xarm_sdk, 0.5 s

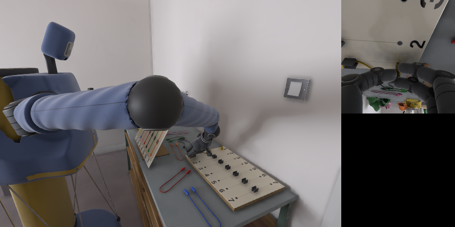R 775 -51 44, -15 57 -81, -97 -25 0, 0, tips 0 -14 158, 15 9 159, -15 2 157. Base. Camera 519 -889 566, 13 95 -29, 99 -14 -1
arm.set_servo_cartesian([774.5, -50.5, 44.1, -179.7, 36.1, -75.1])
arm.set_gripper_position(0)
arm.move_thumb(0.0, -13.9, 157.7)
arm.move_index(15.2, 8.7, 159.0)
arm.move_middle(-15.2, 2.3, 156.9)
base.move(0.0, 0.0, 0.0)

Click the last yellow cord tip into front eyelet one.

arm.set_servo_cartesian([770.9, -49.7, 40.6, -179.9, 36.0, -75.2])
arm.move_thumb(0.0, -12.5, 157.1)
arm.move_index(15.2, 8.3, 158.8)
arm.move_middle(-15.2, 3.8, 159.0)
base.move(-0.1, 0.2, 0.0)
